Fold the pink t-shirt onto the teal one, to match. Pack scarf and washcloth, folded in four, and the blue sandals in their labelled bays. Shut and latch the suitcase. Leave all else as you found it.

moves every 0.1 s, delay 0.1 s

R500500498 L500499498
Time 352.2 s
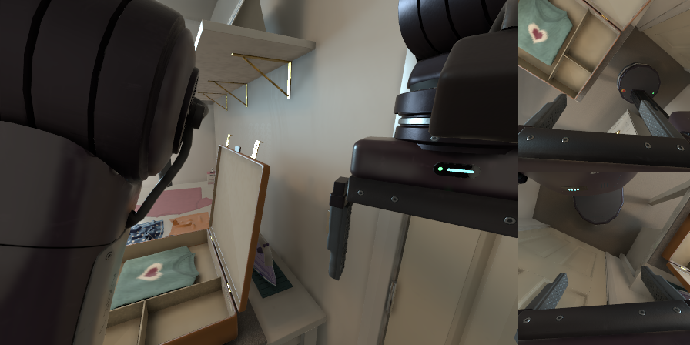C514 R528532280500600500419500559110e569493217 L441526346500600500581500441110e475490276 E536514

E510505
E533519
E567538
E599557
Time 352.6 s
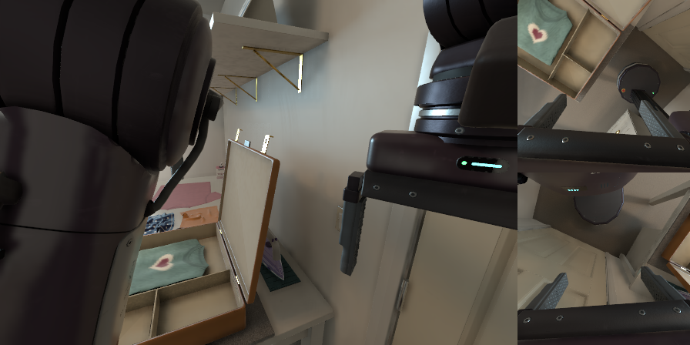C518 R535530276500600500427500568110e567492208 L456524353500600500573500432110e481489279 E543518

E621570
R500499498 L500499498 E629574
E621569
E598556
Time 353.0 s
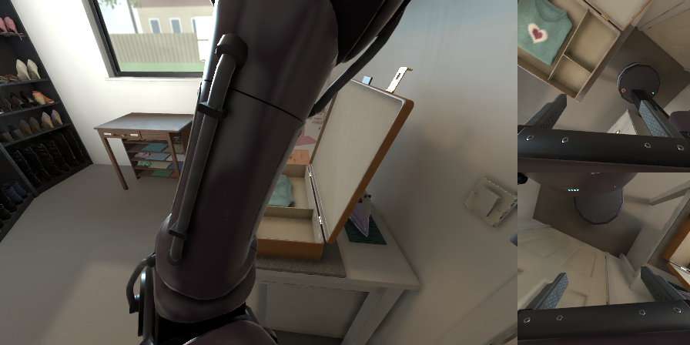C535 R555523252500600500472500596110e549485178 L526517358500600500528500404110e510482282 E573536

E563536
hold
hold
hold
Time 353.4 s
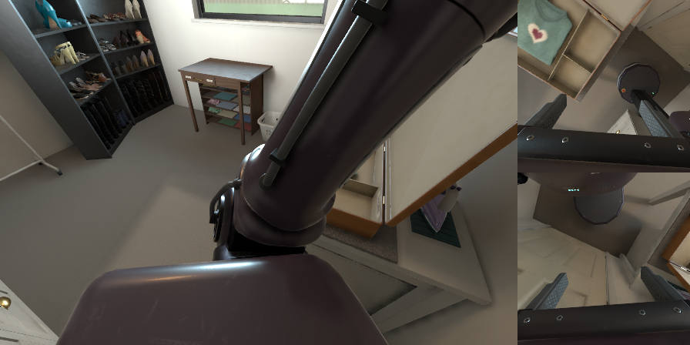C542 R559521241500600500493500600110e537482169 L553515351500600500507500400110e522479279 E586543

hold
hold
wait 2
B497503494
B490511483
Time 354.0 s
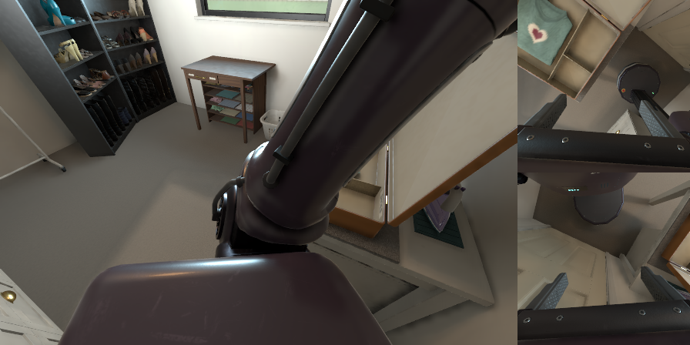C542 R559521241500600500494500600110e536482169 L554515351500600500506500400110e521479280 E586543

B482520468
B475528455
B469535444
B464541436
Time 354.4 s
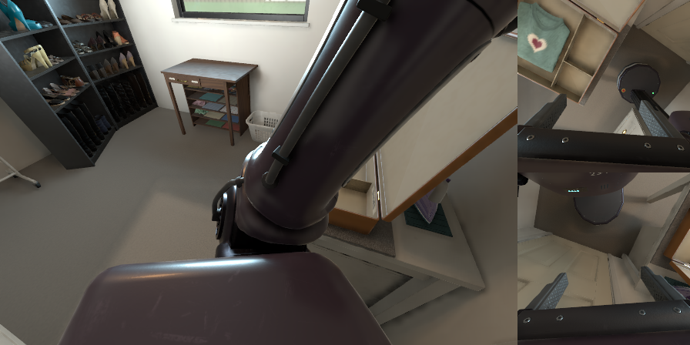C542 R558520241500600500494500600110e536482170 L553514351500600500506500400110e521479280 E586543

B462544430
B462545429
B462545429
B464543432
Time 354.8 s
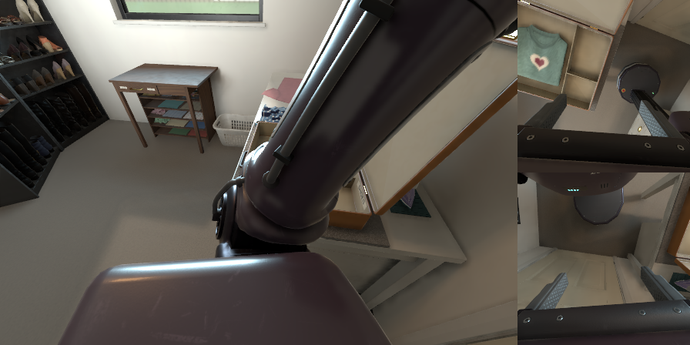C542 R559521241500600500494500600110e537482169 L554515351500600500506500400110e522479280 E586543

B467538439
B472532449
B478525461
B485516474
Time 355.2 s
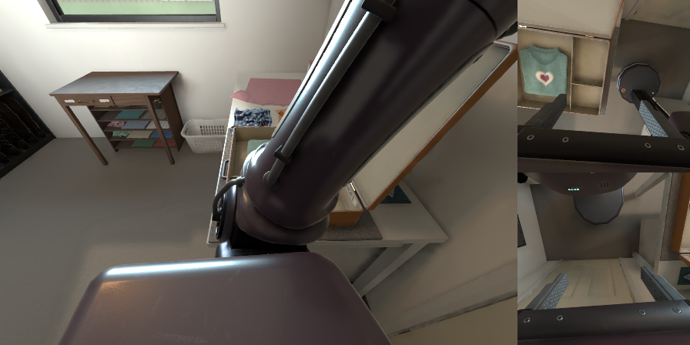C542 R560520241500600500494500600110e538482168 L554515350500600500506500400110e523479279 E586543

B493507488
B494501498
B486500501
B474502500
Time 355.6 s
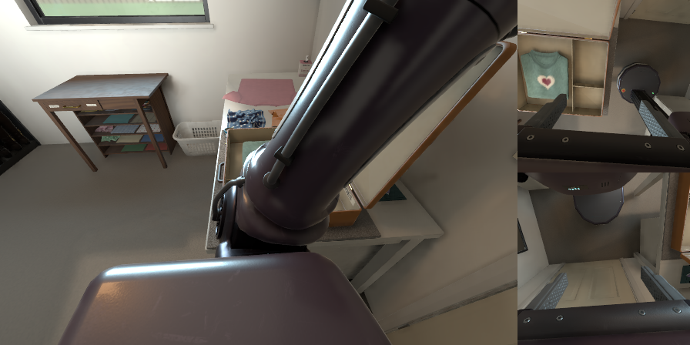C542 R559521240499600500494500600110e535482169 L554515350499600500506500400110e520479279 E586543

B462503500
B451504500
B443504500
B439504500
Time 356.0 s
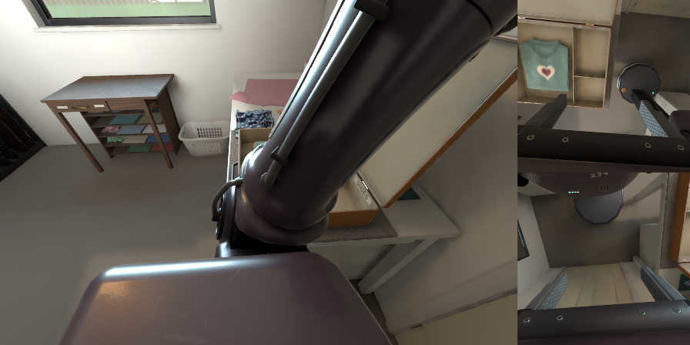C542 R558520241500600500493500600110e536482169 L552514351500600500506500400110e521479279 E586543

B437504500
B437505499
B439505499
B444504500
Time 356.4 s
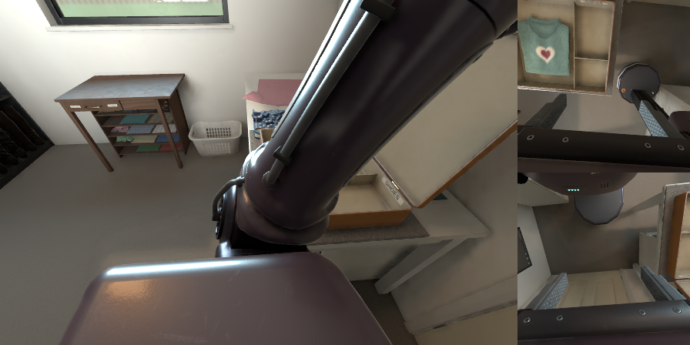C542 R559521241500600500494500600110e537482169 L554515351500600500506500400110e522479280 E586543

B451503501
B460503500
B471502500
B483501500
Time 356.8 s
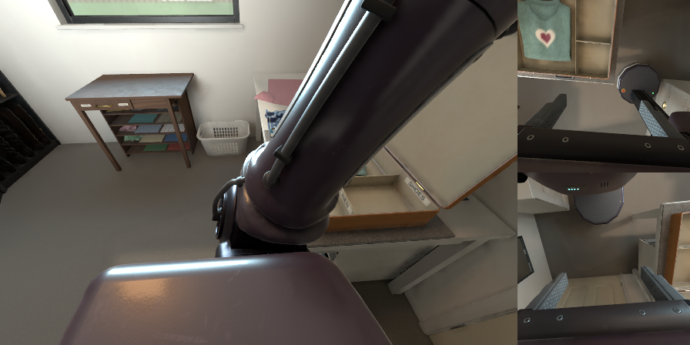C542 R560520241500600500494500600110e539482169 L555514350500600500506500400110e524479279 E586543

B494501500
B495506500
B490515500
B482524500
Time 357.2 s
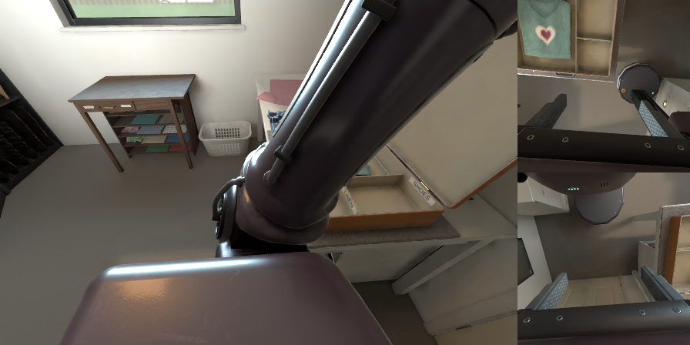C542 R560521241499600500494500600110e535482171 L554515351499600500506500400110e520479281 E586543

B475532500
B469540500
B465546500
B463549500
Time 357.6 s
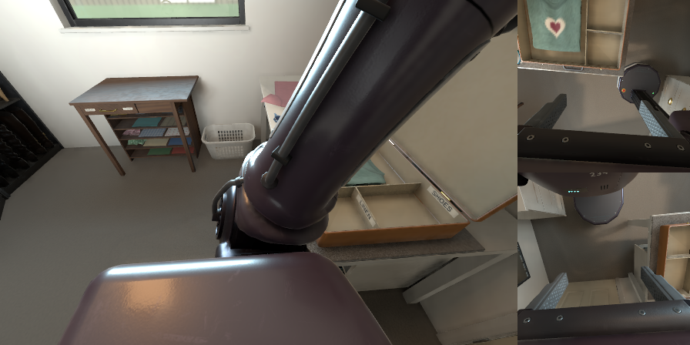C542 R558520241500600500493500600110e537482170 L553514351500600500506500400110e522479280 E586543

B461551500
B461552500
B462550500
B464547501
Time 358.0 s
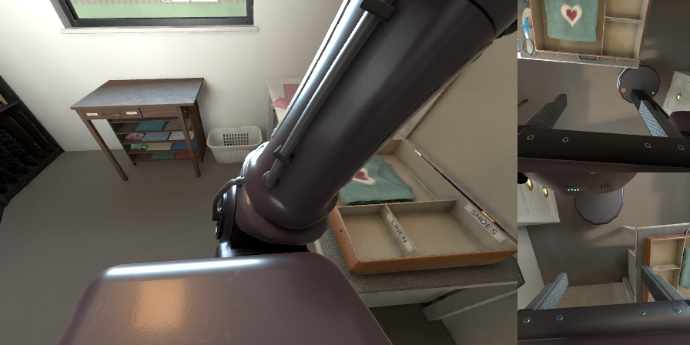C542 R559521241500600500494500600110e539482166 L554515351500600500506500400110e524479276 E586543

B466544501
B471538500
B477531500
B483523500
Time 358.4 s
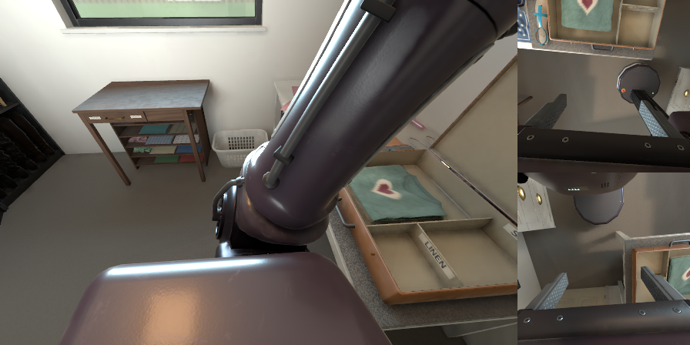C543 R560520240500600500494500600110e538482168 L554515350500600500506500400110e523479278 E586543

B489514500
hold
B500502500
B501504500
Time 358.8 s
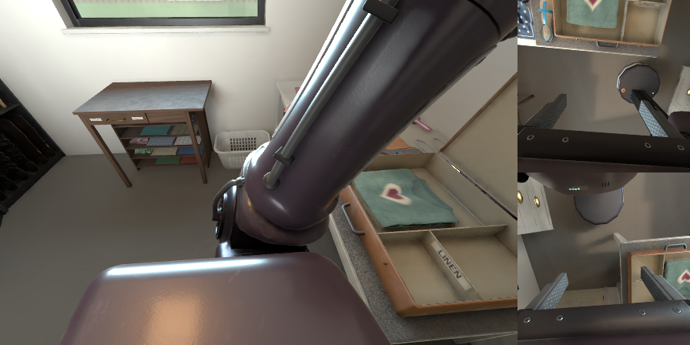C542 R560521240500600500494500600110e537482168 L554514350500600500506500400110e522479278 E586543

B500508500
B500512500
B500516500
B500520500
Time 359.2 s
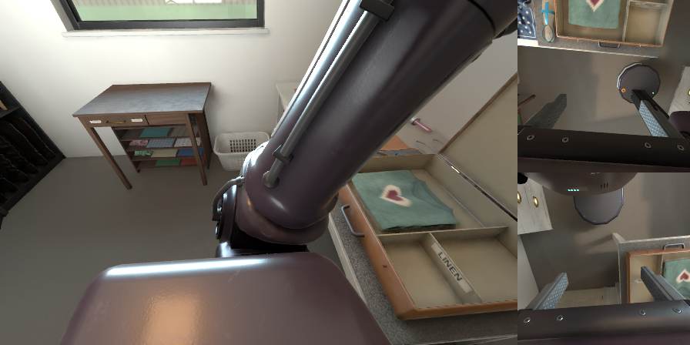C542 R559521241500600500494500600110e537482170 L554514351500600500506500400110e522479280 E586543

B500522500
B500525500
B500528500
B500531500
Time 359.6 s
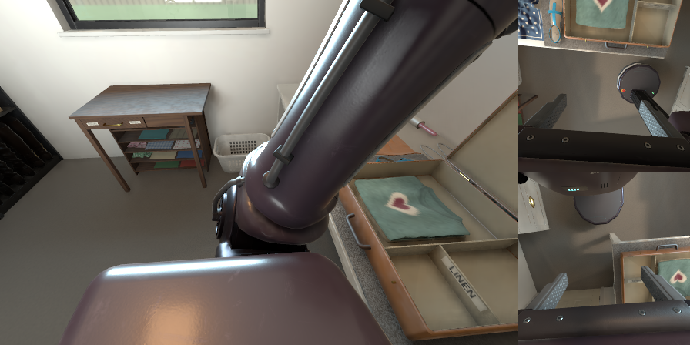C542 R559521241500600500494500600110e537482170 L554514351500600500506500400110e522479280 E586543

B500534500
B500537500
B500540500
B500542500
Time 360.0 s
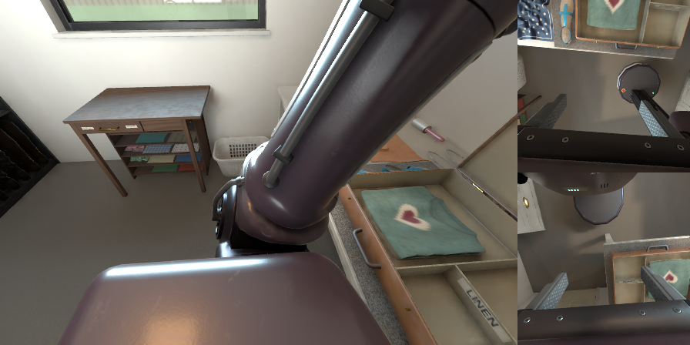C542 R559521241500600500494500600110e537482169 L554514351500600500506500400110e522479280 E586543

B500545500
B500547500
B500549500
B500551500
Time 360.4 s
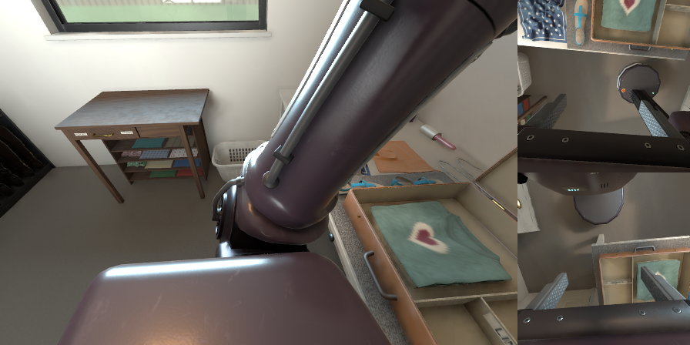C542 R559521241500600500494500600110e537482169 L554515351500600500506500400110e522479280 E586543

B500553500
B500555500
B500557500
B500559500
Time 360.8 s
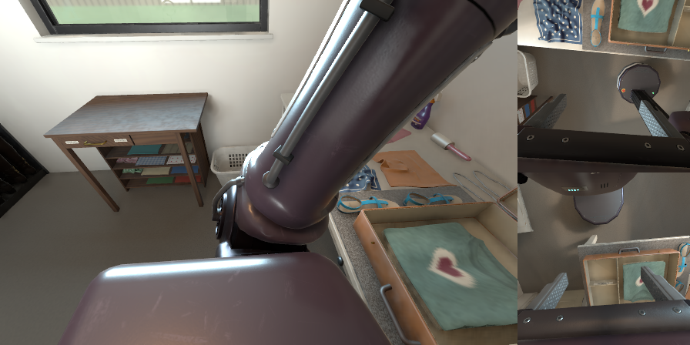C542 R559521241500600500494500600110e537482169 L554514351500600500506500400110e522479280 E586543

B500560500
B500561500
B500561500
B500562500
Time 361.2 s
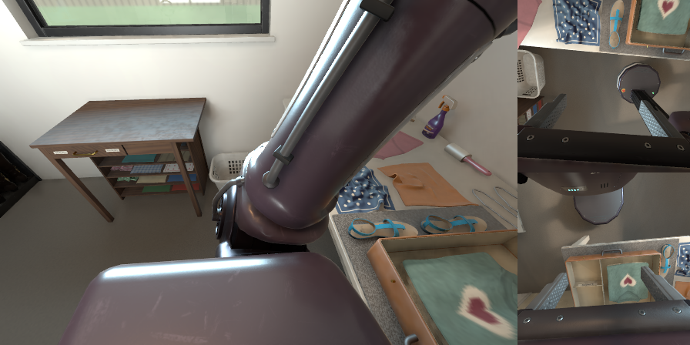C542 R559521241500600500494500600110e537482166 L554515351500600500506500400110e522479276 E586543

B500563500
B500564500
B500564500
B500563500
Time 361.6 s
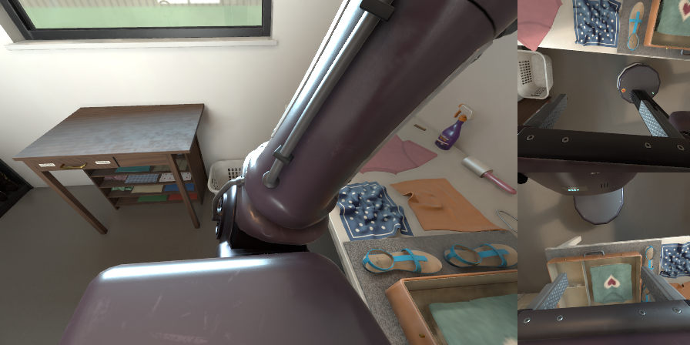C542 R559521241500600500494500600110e537482169 L554515351500600500506500400110e522479279 E586543

B500563500
B500564500
B500563500
B500562500
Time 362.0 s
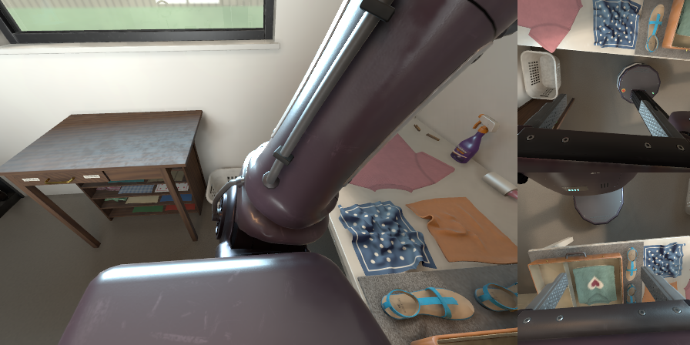C542 R559521241500600500494500600110e537482169 L554515351500600500506500400110e522479279 E586543

B500561500
B500561500
B500559500
B500558500
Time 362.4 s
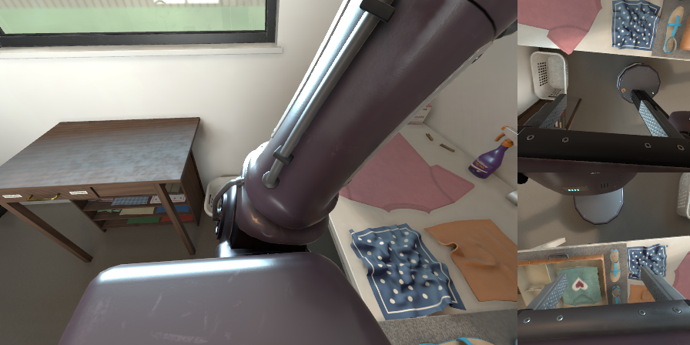C542 R559521241500600500494500600110e537482169 L554515350500600500506500400110e522479279 E586543

B500556500
B500555500
B500552500
B500550500
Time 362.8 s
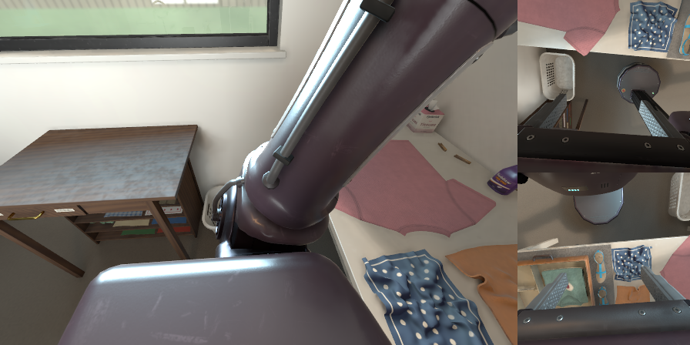C542 R559521241500600500494500600110e537482169 L554515350500600500506500400110e522479279 E586543

B500549500
B500546500
B500544500
B500541500
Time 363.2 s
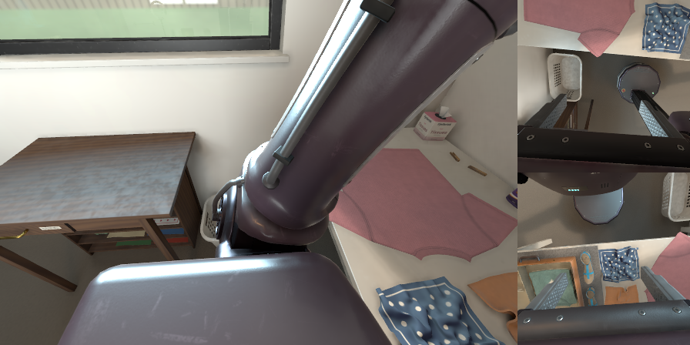C542 R559521241500600500494500600110e537482169 L554515350500600500506500400110e522479279 E586543

B500539500
B500536500
B500533500
B500530500
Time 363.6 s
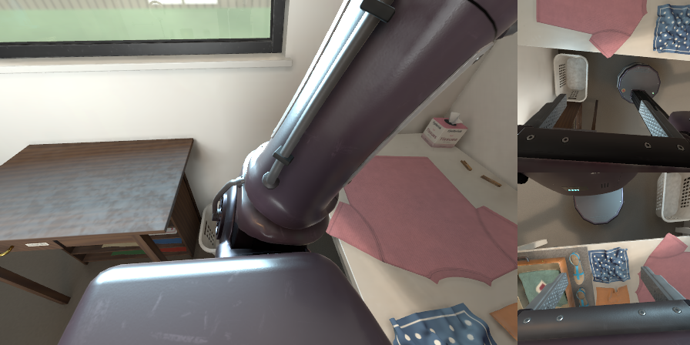C542 R559521241500600500494500600110e537482168 L554515350500600500506500400110e522479279 E586543

B500527500
B500524500
B500521500
B500517500
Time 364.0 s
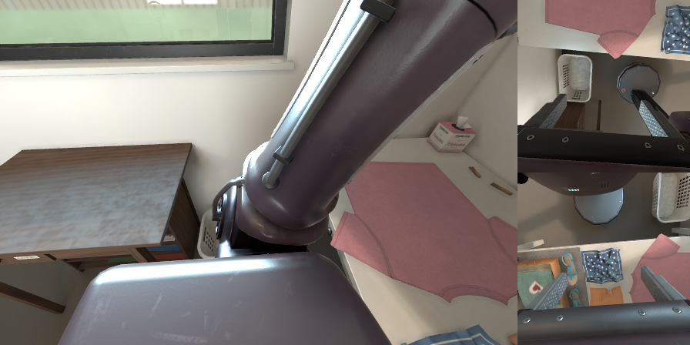C542 R559521241500600500494500600110e537482168 L554515350500600500506500400110e522479279 E586543

B500514500
B500511500
B500508500
hold
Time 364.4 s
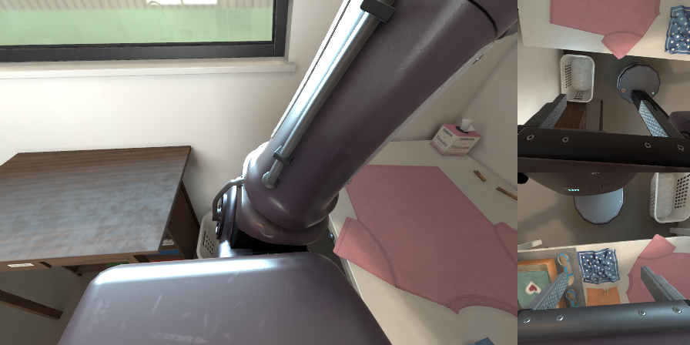C542 R559521241500600500494500600110e537482168 L554515350500600500506500400110e522479279 E586543

hold
hold
E499500
E488500
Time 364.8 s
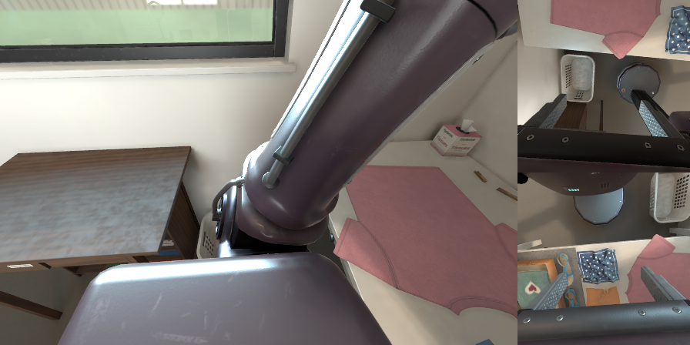C542 R559521241500600500494500600110e537482169 L554514350500600500507500400110e522479279 E586543

E465501
E435502
E404503
E377504
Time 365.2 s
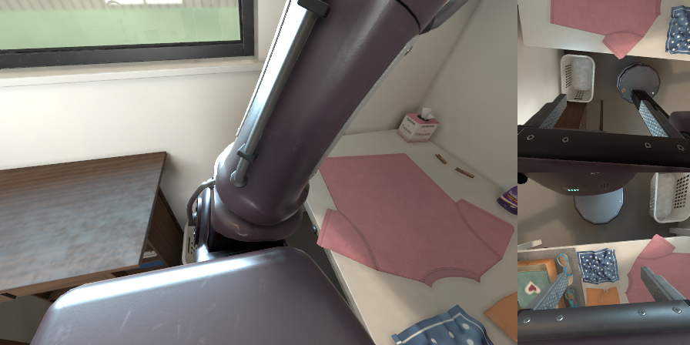C543 R555520255500600500471500596110e550482180 L524515361500600500529500404110e510479284 E573543

E357505
E346505
E343505
E349505
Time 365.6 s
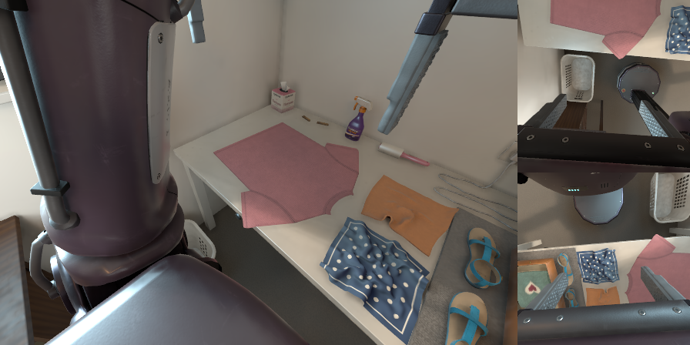C544 R528520286500600500419500558110e569481223 L440514351500600500581500442110e474478281 E535545

E364505
E387504
E416503
E450502
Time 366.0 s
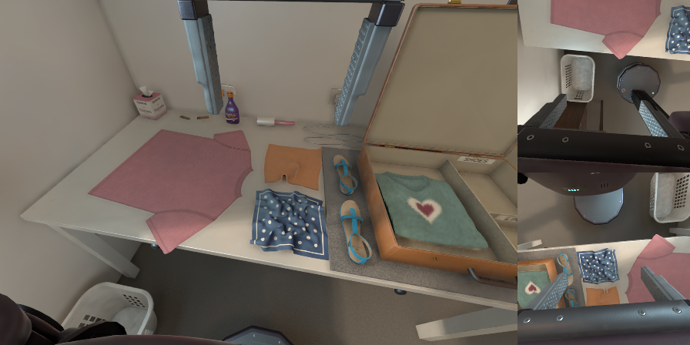C545 R495520294500600500400500509110e563481261 L386514306500600500600500491110e452478263 E505546

hold
hold
hold
hold
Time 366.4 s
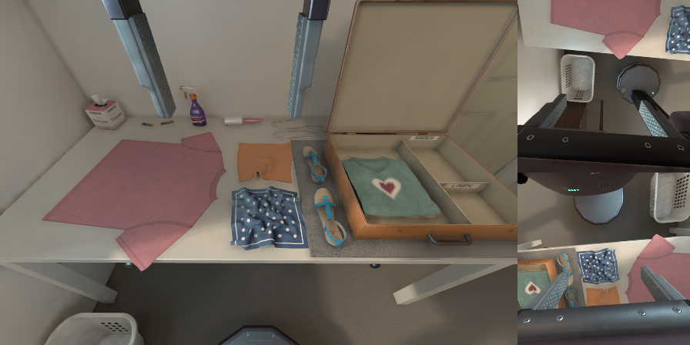C545 R490520294500600500400500501110e560481266 L380514296500600500600500499110e449478259 E500546

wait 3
B501505501
B504514502
B506524502
B508533503
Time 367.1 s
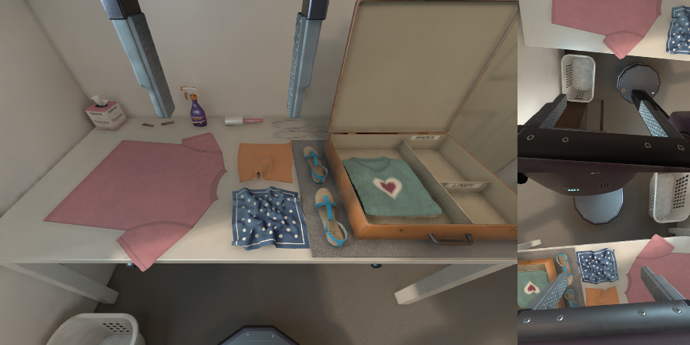C545 R490519294499600500400499501110e557481268 L380513297499600500600501499110e446478260 E500546

B511541505
B513548506
B513552506
B514554506
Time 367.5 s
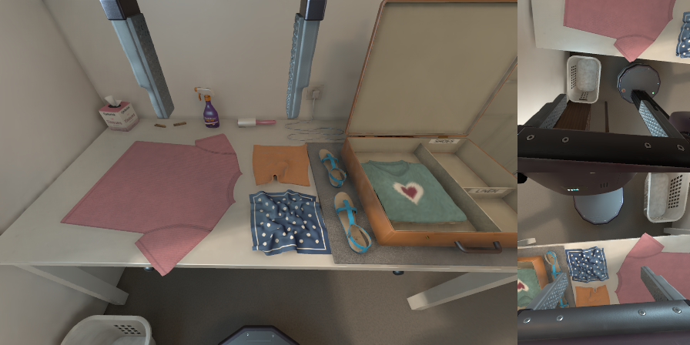C545 R490520294500600500400500501110e557481267 L380514297500600500600500499110e446478260 E500546

B514555506
B514554506
B513551506
B512546506
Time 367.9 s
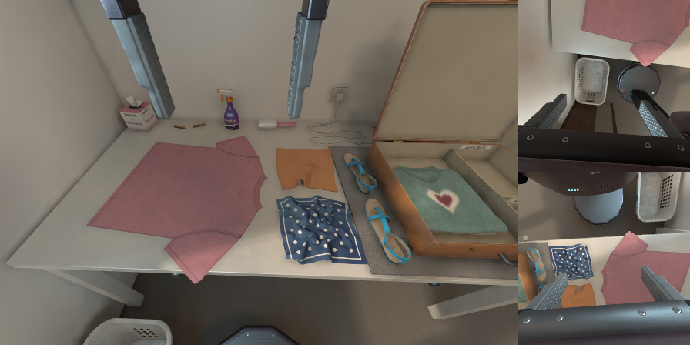C545 R490520294500600500400500501110e558481267 L380514296500600500600500499110e447478260 E500546

B510539504
B508530503
B505521502
B503511502
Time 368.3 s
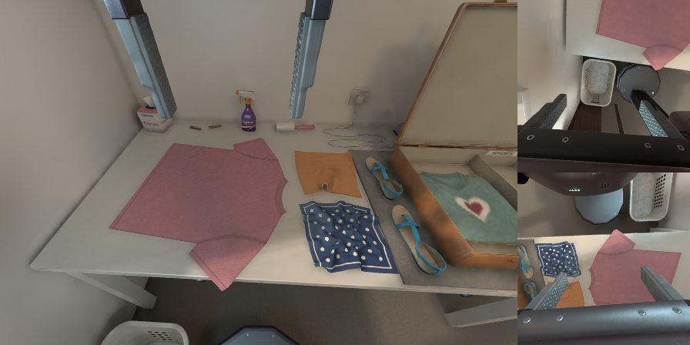C545 R491520294500600500400500501110e562481266 L381514296500600500600500499110e451478259 E500546

hold
hold
hold
hold
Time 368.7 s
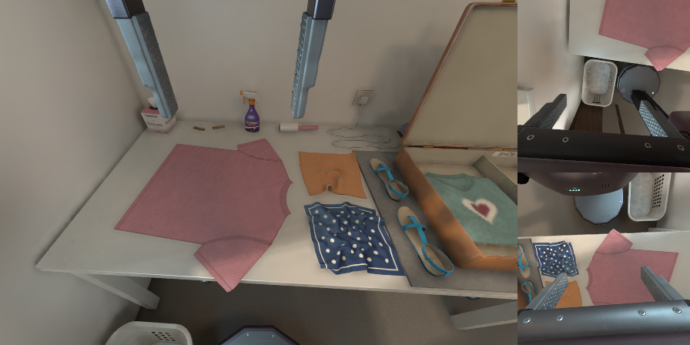C545 R491519294500600500400500501110e560481266 L381513296500600500600500499110e449478259 E500546

hold
hold
hold
hold
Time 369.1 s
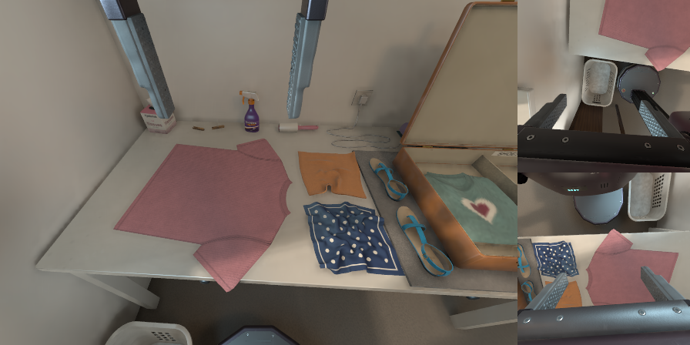C545 R490520294500600500400500501110e560481266 L380514296500600500600500499110e449478259 E500546

hold
hold
E508503
E531513
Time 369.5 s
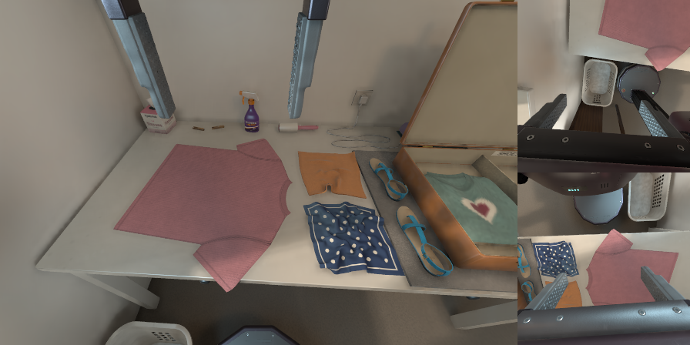C545 R490520294500600500400500501110e560481266 L381513297500600500600500499110e449478259 E500546

E559525
E575532
E569529
hold
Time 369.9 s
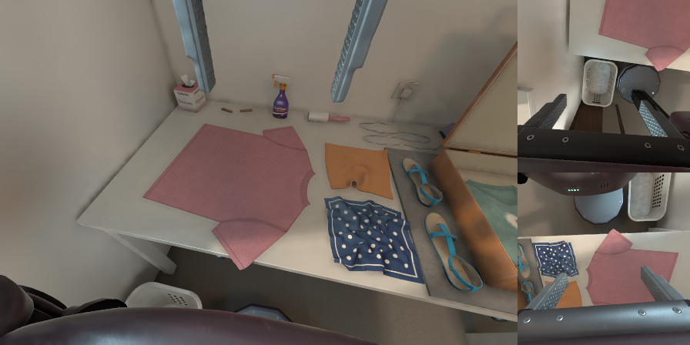C551 R505518295500600500403500524110e567479252 L399512324500600500597500476110e457476271 E514552

hold
hold
hold
hold
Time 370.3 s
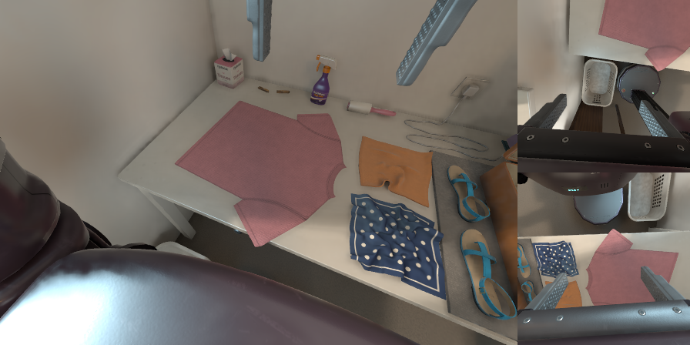C554 R512517295500600500406500535110e569478245 L410511335500600500594500465110e462475276 E520554

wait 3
R499501497499502500500
R497503496497506501500
R494506494494510502500
R490508492490515503500
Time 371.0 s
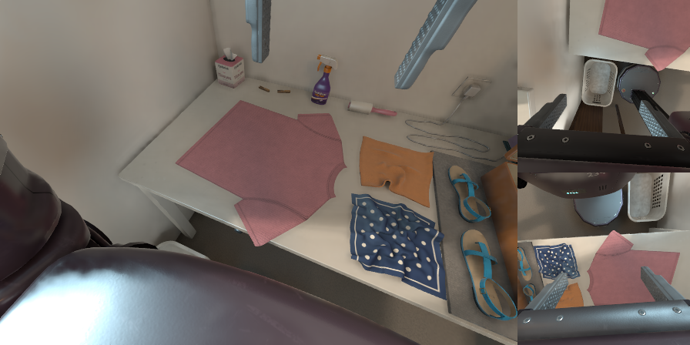C554 R511518294499600496409501541110e568479246 L410511335500600500594500465110e462475276 E520554

R486510491487521503500
R481512491485526502500e500507515
R477514491482531501500e500509517
R473515492480535501500e500509517
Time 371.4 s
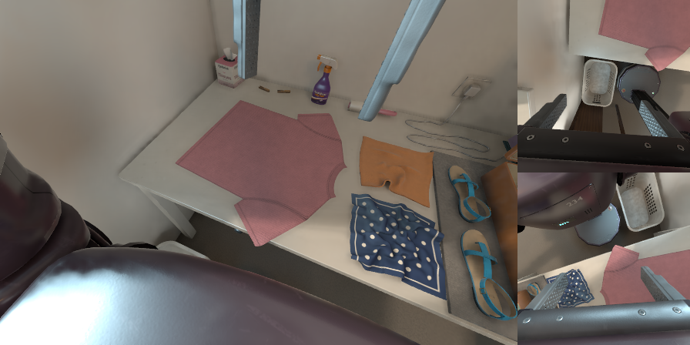C554 R503523291491597477428510569110e568481251 L410511335500600500594500465110e462475276 E520554

R470515494478539499500
R467516497476543497500
R464519502474547494500
R462523507472550491500
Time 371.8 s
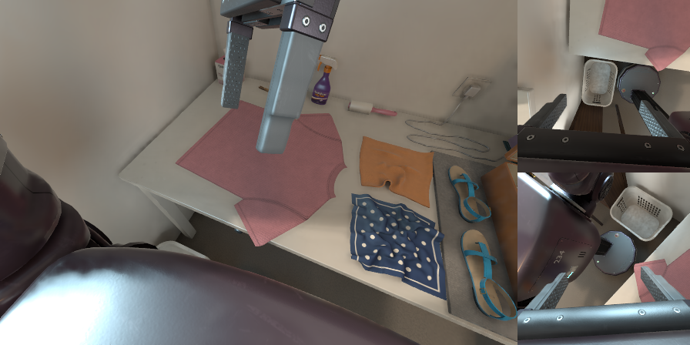C554 R490530290473585456480540589110e568486259 L410511335500600500594500465110e462475276 E520554

R461527513470552488500
R463532518470553486500
R467539522470553483500
R472546525469554480500
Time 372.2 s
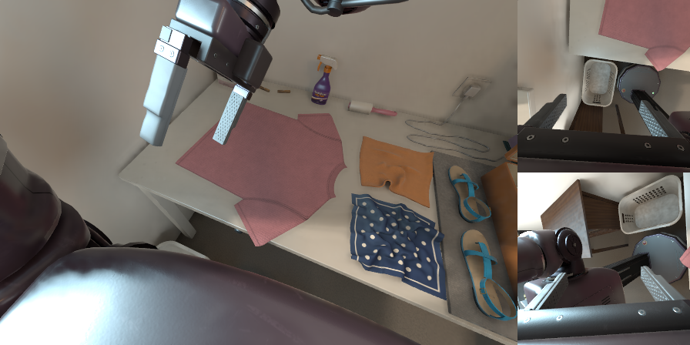C554 R473543297450571450551571549110e568493268 L410511335500600500594500465110e462475276 E520554

R479554526470554478500
R487559526472553477500e499521519
R495564523474552476500e499523518
R504567519476551474500e497523517
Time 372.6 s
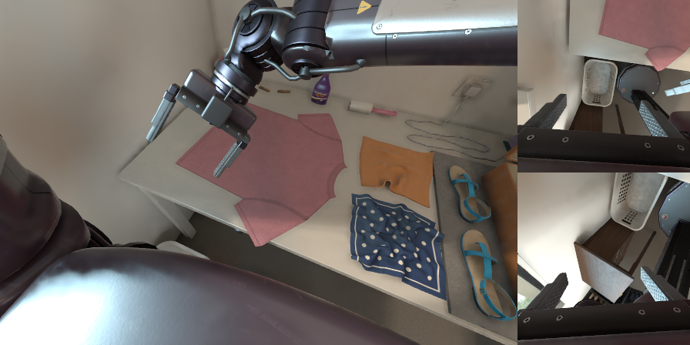C554 R465568309438570465578549461110e567503276 L410511335500600500594500465110e462475276 E520554

R512567515479548474500e496521515
R520565509483546474500e496521514
R526561504486543475500e496521513
R531555500489539476500e495520511
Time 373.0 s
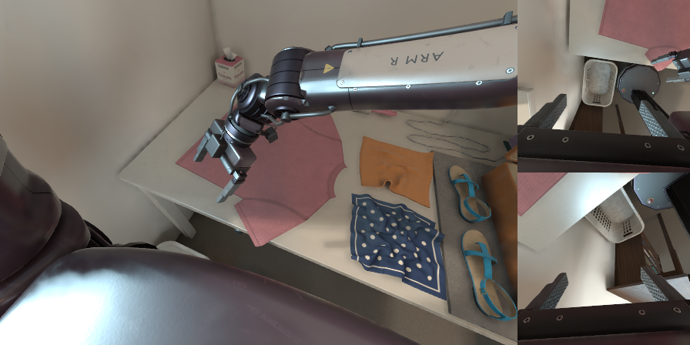C554 R472600315452586484531500405110e566512282 L410511335500600500594500465110e462475276 E520554

R533549498492535477500e494519510
R534542495495531478500e494518509
R533534493498528480500e494516508
R531527493500524482500e495515507
